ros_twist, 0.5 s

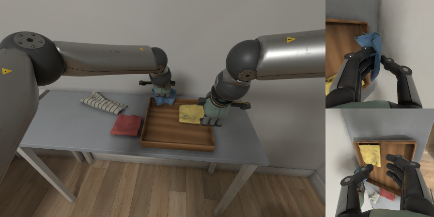R 588 -125 150, 50 1 -87, -87 0 -50, 30, tips 0 -25 145, 23 22 147, 0 23 147, -23 23 147. L 788 60 123, 72 1 -69, 69 -1 72, 0, tips 0 7 143, 23 -13 146, 0 -10 145, -23 -13 147. Base. Camera 140 7 553, 75 7 -66, 9 -100 0

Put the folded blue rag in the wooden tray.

right_twist: {linear: {x: 0.000, y: 0.000, z: 0.000}, angular: {x: 0.00, y: 0.00, z: 0.00}}
right_gripper: {position: 0.031}
right_thumb: {thumb_x: 0.000, thumb_y: 0.000, thumb_z: 0.000}
right_index: {index_x: 0.000, index_y: 0.000, index_z: 0.000}
right_middle: {middle_x: 0.000, middle_y: 0.000, middle_z: 0.000}
right_ring: {ring_x: 0.000, ring_y: 0.000, ring_z: 0.000}
left_twist: {linear: {x: -0.035, y: 0.000, z: -0.043}, angular: {x: 0.00, y: 0.04, z: 0.00}}
left_gripper: {position: 0.000}
left_thumb: {thumb_x: 0.000, thumb_y: 0.000, thumb_z: 0.000}
left_index: {index_x: 0.000, index_y: 0.000, index_z: 0.000}
left_middle: {middle_x: 0.000, middle_y: 0.000, middle_z: 0.000}
left_ring: {ring_x: 0.000, ring_y: 0.000, ring_z: 0.000}
cmd_vel: {linear: {x: 0.000, y: 0.000}, angular: {z: 0.000}}
